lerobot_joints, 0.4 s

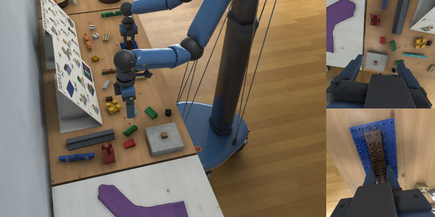R joints 17 -2 80 0 -78 -107, 392 -309 30, 0 0 -100, 100 1 0, 30. L joints 22 23 90 0 -112 -22, 528 394 262, 0 0 -100, 0 -100 0, 94. Torso joints 817. Base. Camera 664 1343 1258, -19 -66 -73, -96 26 2
{"right_j1.pos": 16.6, "right_j2.pos": -2.4, "right_j3.pos": 80.2, "right_j4.pos": -0.1, "right_j5.pos": -77.6, "right_j6.pos": -107.0, "right_grip.pos": 32, "left_j1.pos": 21.8, "left_j2.pos": 22.6, "left_j3.pos": 89.6, "left_j4.pos": 0.0, "left_j5.pos": -112.2, "left_j6.pos": -21.8, "left_grip.pos": 100, "t1.pos": 816.6, "forward.pos": 0.0, "left.pos": 0.0, "turn_left.pos": 0.0}

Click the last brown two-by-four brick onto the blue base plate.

{"right_j1.pos": 16.9, "right_j2.pos": -0.9, "right_j3.pos": 75.7, "right_j4.pos": 0.0, "right_j5.pos": -74.7, "right_j6.pos": -107.3, "right_grip.pos": 2, "left_j1.pos": 21.4, "left_j2.pos": 22.9, "left_j3.pos": 89.0, "left_j4.pos": -0.2, "left_j5.pos": -112.1, "left_j6.pos": -21.5, "left_grip.pos": 100, "t1.pos": 816.3, "forward.pos": 0.1, "left.pos": 0.0, "turn_left.pos": 0.0}
